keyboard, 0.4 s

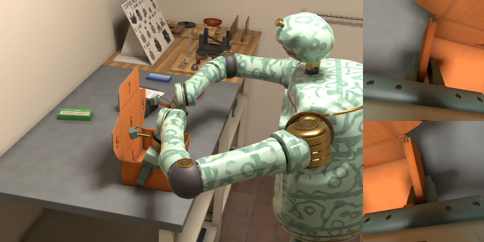R -22 900 1721, -34 94 8, 21 0 98, 10. L -68 892 1505, -37 92 9, 21 -2 98, 20. Base. Camera 1781, 2 42 91, 100 -5 0

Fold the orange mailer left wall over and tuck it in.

R> f4 x1 L> a1 r3 s4 x8
